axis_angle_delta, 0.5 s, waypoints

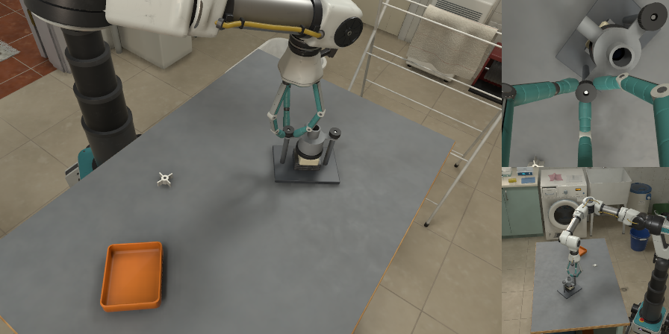R 383 -532 117, 0 0 -100, -18 -98 0, 19, tips 0 -15 199, 15 8 199, -14 8 199. Base. Camera 64 -1062 706, 27 59 -76, 94 -34 7

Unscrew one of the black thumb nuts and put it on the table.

position: 0.0 -0.2 0.1; rotation: 0.00 0.00 1.00 72.1; gripper: 0.4; thumb: 0.0 1.1 -0.4; index: -1.5 -0.9 -0.5; middle: 1.8 -0.7 -0.6
base: 0.0 0.0 0.0
